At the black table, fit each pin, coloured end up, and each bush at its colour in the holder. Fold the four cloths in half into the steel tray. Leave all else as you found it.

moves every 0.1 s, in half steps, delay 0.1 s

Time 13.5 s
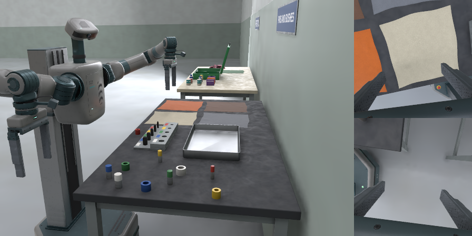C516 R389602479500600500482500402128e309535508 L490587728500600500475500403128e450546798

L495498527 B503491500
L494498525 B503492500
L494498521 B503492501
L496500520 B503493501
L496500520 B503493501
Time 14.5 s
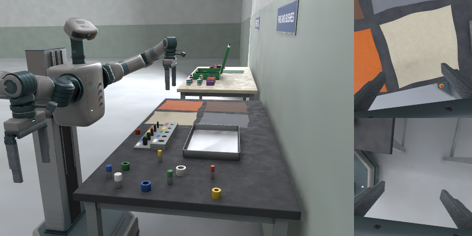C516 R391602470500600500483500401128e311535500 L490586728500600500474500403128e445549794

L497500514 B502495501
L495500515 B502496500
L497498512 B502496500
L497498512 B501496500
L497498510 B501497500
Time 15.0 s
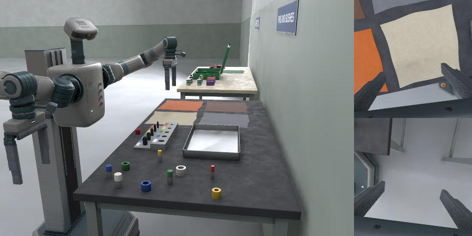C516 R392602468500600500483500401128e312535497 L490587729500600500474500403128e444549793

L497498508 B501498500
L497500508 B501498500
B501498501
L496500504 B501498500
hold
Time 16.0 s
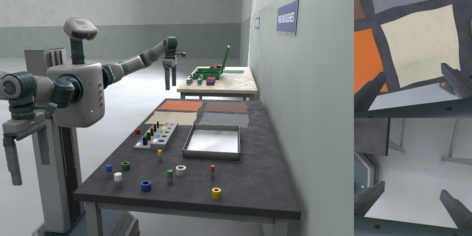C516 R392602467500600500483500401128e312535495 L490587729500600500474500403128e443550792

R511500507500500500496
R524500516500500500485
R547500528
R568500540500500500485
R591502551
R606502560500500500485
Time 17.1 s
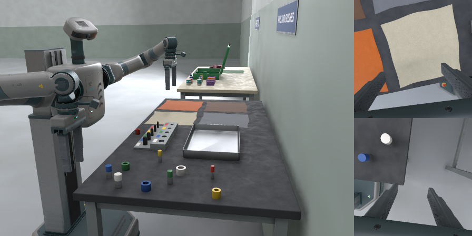C516 R421603482499600499483499401068e337543480 L490587729500600501474500403128e443550792

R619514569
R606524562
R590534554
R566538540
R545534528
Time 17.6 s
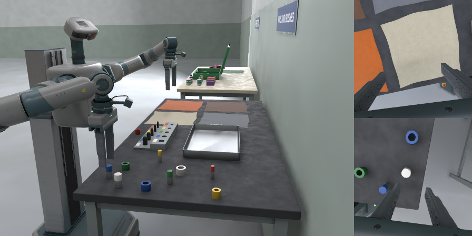C516 R444606495500600499483499401056e365560471 L490587729500600501474500403128e442550792

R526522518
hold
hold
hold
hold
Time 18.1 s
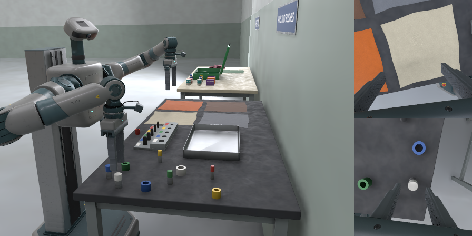C516 R450611498500600499483499402056e372565471 L490587729500600500474500403128e442550792

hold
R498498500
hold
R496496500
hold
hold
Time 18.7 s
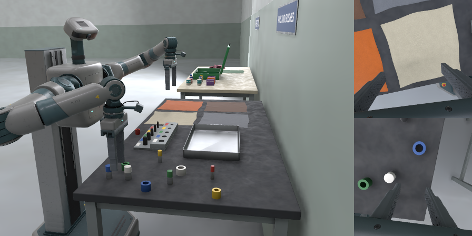C516 R450611498500600499483500401056e372565471 L490587729500600500474500403128e442550792

hold
R501498510500498500496
R506500522
R514500543
R522502558502500500500
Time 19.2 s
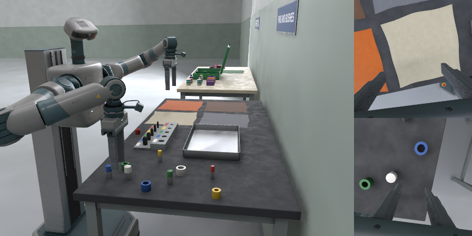C516 R450611500500600500483500401052e373566471 L490587729500600500474500403128e442550792

R525506568
R525512570
R517520555
R511524535
R504518518
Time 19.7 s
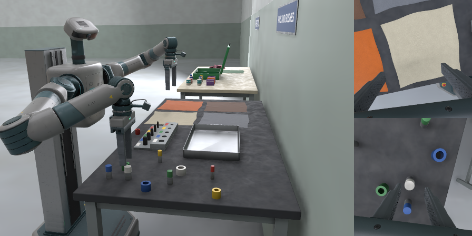C516 R455613512500600500483500401052e384572472 L490587729500600500474500403128e442550792

hold
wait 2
R498500500
hold
R498500500
R498506500
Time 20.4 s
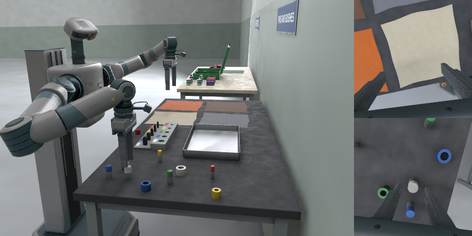C516 R455615514500600500483500401052e386574472 L490587729500600500474500403128e442550792

R498512500
R500524500
R500532500
R500534500
R498532500
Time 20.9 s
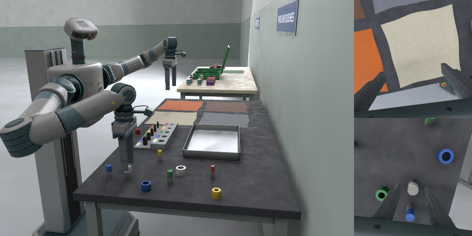C516 R455619514500600500483500401052e385574472 L490587729500600500474500403128e442550792

R498524500
R498516500
R498510500
hold
hold
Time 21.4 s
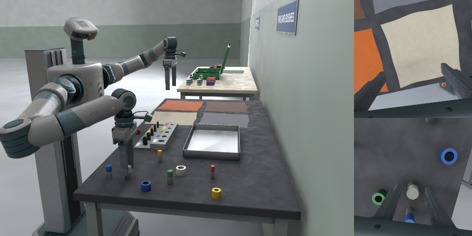C516 R455624514500600500483500401052e384575472 L490587729500600500474500403128e442550792

hold
R500498500500498500460
R500498500500500500460
R500498500500500500462
R498498500
hold
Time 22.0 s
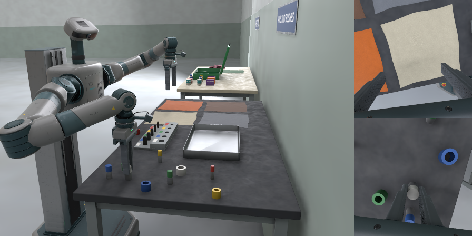C516 R455624514500600500483500401025e384575472 L490587729500600500474500403128e442550792

hold
R498484500
R498468502
R500440504
R501420512e536488503
R512410537e563480506
R520416566e592472513
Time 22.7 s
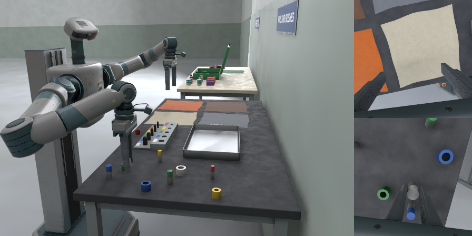C516 R456615515500600500483500401025e386574472 L490587729500600501474500403128e442550792

R531440597e608464518
R538464619e619458525
R540484629e624456532
R543492633500500500500e624444538
R543496634e623440546 Le500498500
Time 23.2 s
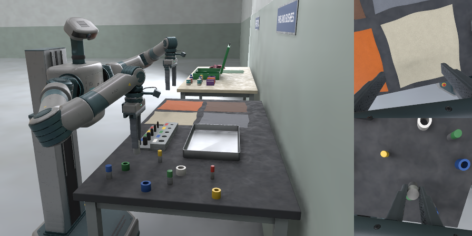C516 R463606535500600500484500401025e406568476 L490587729500600501474500403128e442550792

R543496634e626446556
R541498635e629462568
R541498635e626458576
R543498634e622462583
R543498633e617466589
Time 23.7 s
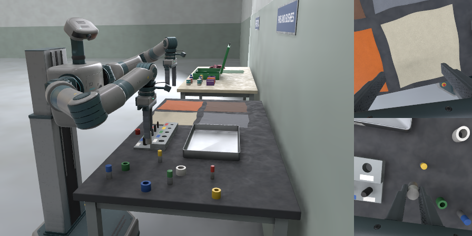C516 R471606562499600499483499401025e431558487 L490587729500600501474500403128e442550792

R538498625e609478594
R535498615
R532502601
R526510586
R518522563
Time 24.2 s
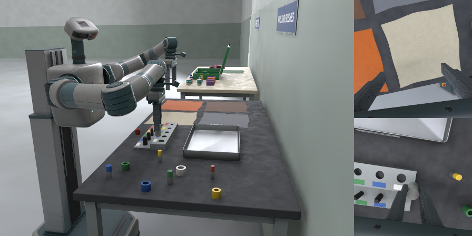C516 R479606585499600499483499401025e452553504 L490587729500600500474500403128e442549792

R512532539
R504532520
R501526508
R498514502
R498506500
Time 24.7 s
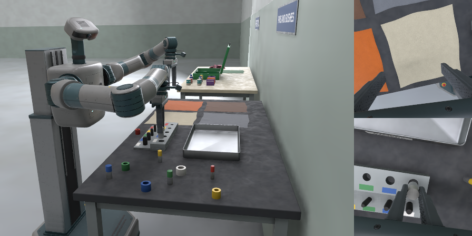C516 R481612592500600500483500401025e459556511 L490587729500600500474500403128e442549792

hold
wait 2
R498498498
R498502498
R500506496
R500508496
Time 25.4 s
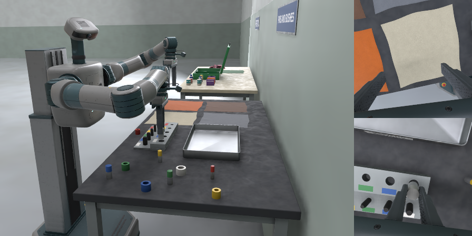C516 R482613592500600500484500401025e459557511 L490587729500600500474500403128e442549792

R500510496
R498510498
R498512498
R498512498
R498510498
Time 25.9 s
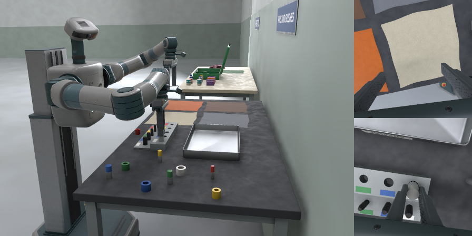C516 R482616592500600500483500401025e459559511 L490587729500600500474500403128e442549792

R498510498
R498510498
R498512498
R498512498
R498512498
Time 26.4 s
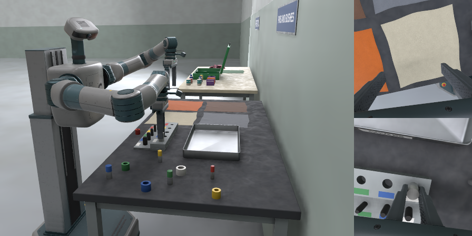C516 R482619592500600500484500401025e459560511 L490587729500600500474500403128e442549792

R498510498
R498510498
R498510500
R498512500
R498512500
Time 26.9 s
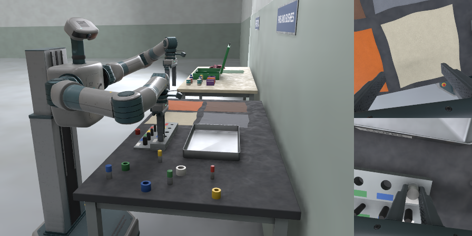C516 R482621592500600500483500401026e459562511 L490587729500600500474500403128e442549792

R498498498
hold
hold
hold
hold
hold
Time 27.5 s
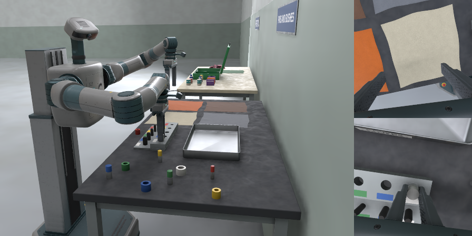C516 R482621592500600500484500401025e458562511 L490587729500600500474500403128e442549792

R498498500500500500521
hold
hold
hold
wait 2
R498486498
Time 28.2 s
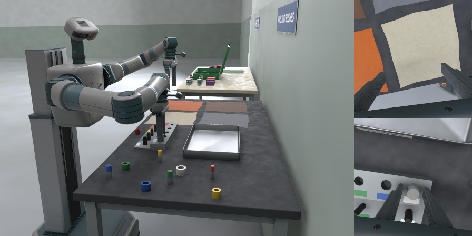C516 R482621592500600500484500401046e459562511 L490587729500600500474500403128e442549792

R498470498
R495444494
R491426487
R474428456
R455446424
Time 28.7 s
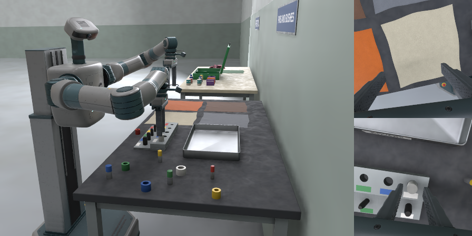C516 R481613591500600500483500401046e458558511 L490587729500600500474500403128e442549792

R438470397
R431486384
R428494380500500500500
R426498381
R426500379
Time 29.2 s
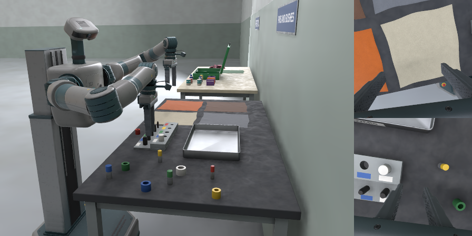C516 R470607571500600500484500401046e442555495 L490587729500600500474500403128e442549792

R426500379
R426500377
R426500379
R426498379
R426498379
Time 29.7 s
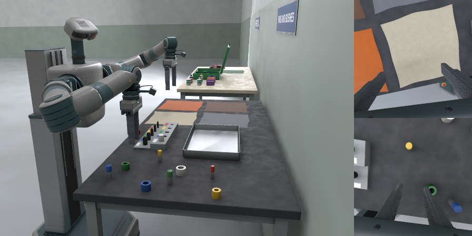C516 R456608547500600501484501401046e413558478 L490587729500600500474500403128e442549792

R426498381
R429500384
R436508394
R443516407
R457530430
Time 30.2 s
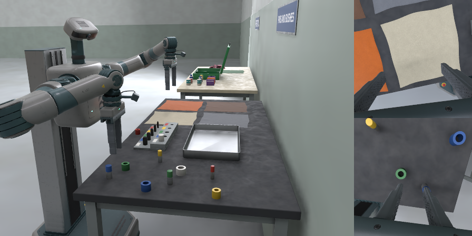C516 R442608524500600501484501401046e381560471 L490587729500600500474500403128e442549792

R471538453
R483538473
R491532487
R495520494
hold
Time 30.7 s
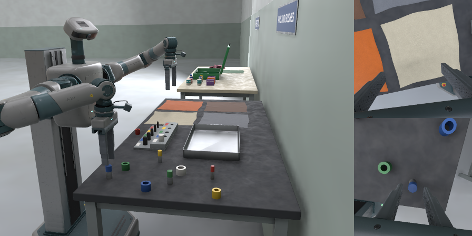C516 R438615516500600500484500401046e367560471 L490587729500600500474500403128e442549792

hold
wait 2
R498504502
R498512502
R498522502
R498530502
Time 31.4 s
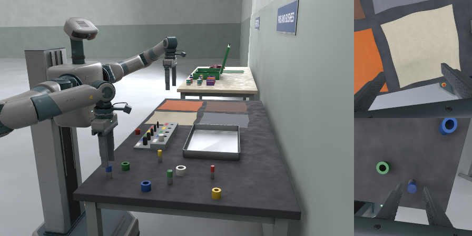C516 R437617515500600500484500401046e366561471 L490587729500600500474500403128e442549792

R498532502
R498530502
R498522502
R498516502
hold
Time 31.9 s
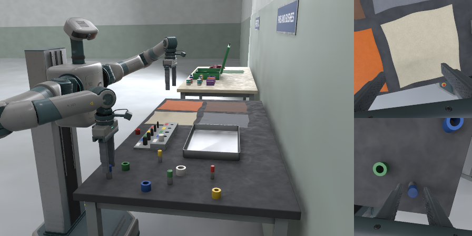C516 R437623516500600500483500401046e366561471 L490587729500600500474500403128e442549792

hold
hold
hold
R498498500500502500460
R498498500500502500460
R498498500500500500464
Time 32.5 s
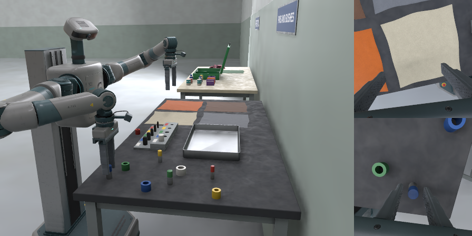C516 R437624516500600500483500401036e365561471 L490587729500600500474500403128e442549792

hold
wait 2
R498486500
R498470500
R498440502
R503418506
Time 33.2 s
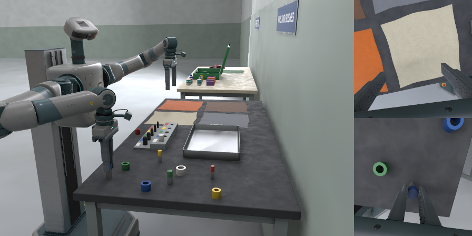C516 R437621516500600500483500401022e365561471 L490587729500600500474500403128e442549792

R513404527
R525406554e584484498
R542430584500500500500e623482500
R555458607e647482506
R560482621e662484517
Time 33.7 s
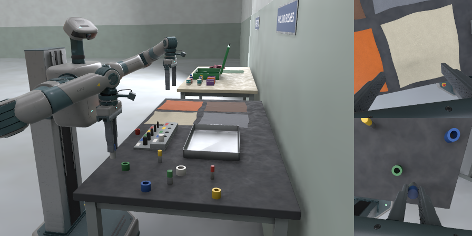C516 R442605525500600500483500401022e377559471 L490586729500600501474500403128e442549792

R562492627
R562496627
R563496629
R563498629
R563498629
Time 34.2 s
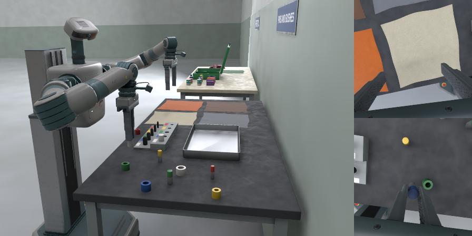C516 R455604549500600500483500401022e410556477 L490587729500600501474500403128e442549792

R565498628
R564496626
R564496626e632482598
R562496627
R562496627
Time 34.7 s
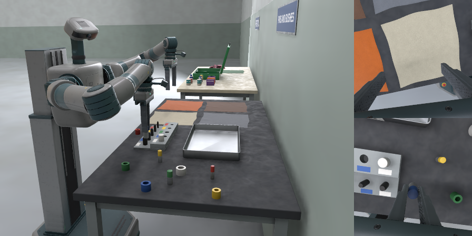C516 R468604575499600500483500401022e441553494 L490587729500600501474500403128e442549792

R562498627
R560498619
R555500609
R545506594
R538518577
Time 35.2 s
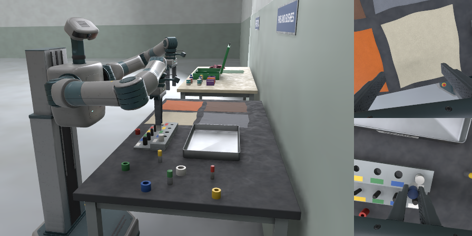C516 R480604599499600500483500401022e461551515 L490587729500600500474500403128e442549792

R525532552
R515540529
R505536514
R500528504
hold
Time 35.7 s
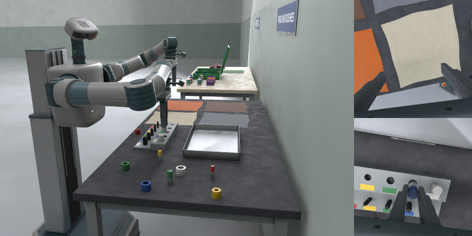C516 R485611608500600500483500401022e468554525 L490587729500600500474500403128e442549792

hold
R498500498
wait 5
R498498498
hold
hold
R498500498
R496504496
R496508496
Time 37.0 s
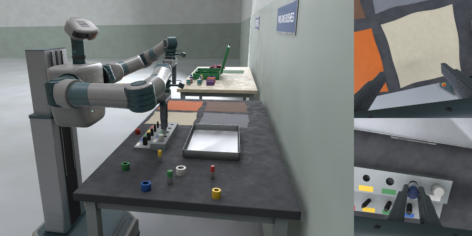C516 R485612608500600500483500401022e468556525 L490587729500600500474500403128e442549792

R496512498
R498512498
R498514498
R498514498
R498514498
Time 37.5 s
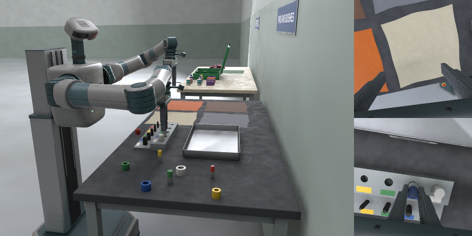C516 R485615608500600500483500401022e468557525 L490587729500600500474500403128e442549792

R498512498
R498512498
R498512498
R498512498
R498514498
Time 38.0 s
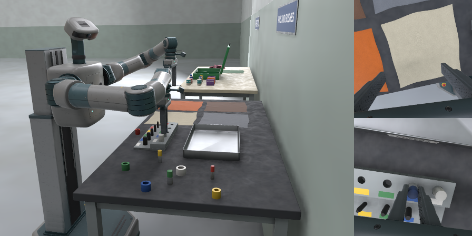C516 R485618607500600500483500401022e468560525 L490587729500600500474500403128e442549792

R498514500
R496514500
R498512500
R498510498
R498498498
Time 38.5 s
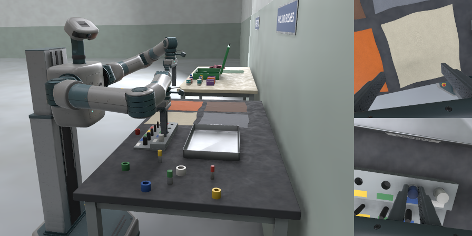C516 R484621608500600500483500401022e468561525 L490587729500600500474500403128e442549792

hold
hold
hold
hold
hold
R498498498500500500520
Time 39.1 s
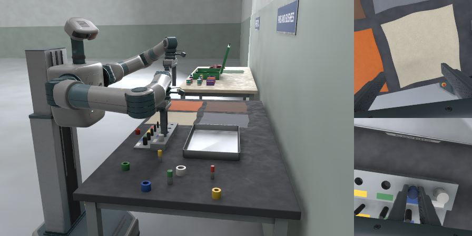C516 R484621608500600500483500401022e468561525 L490587729500600500474500403128e442549792

hold
hold
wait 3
R498486500
R498470498
R498446496
